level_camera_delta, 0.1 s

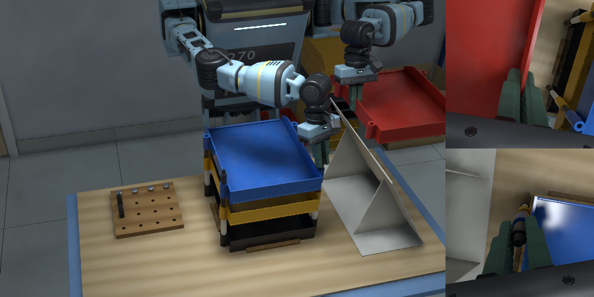R 268 974 1226, 15 97 -21, -82 0 -58, 15. L 377 903 1388, 6 97 -25, -97 0 -23, 3. Base. Camera 1240, 0 60 80, 100 0 0

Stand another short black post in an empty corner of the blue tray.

R499507500500500500485 L500499500500500499498 B500500500
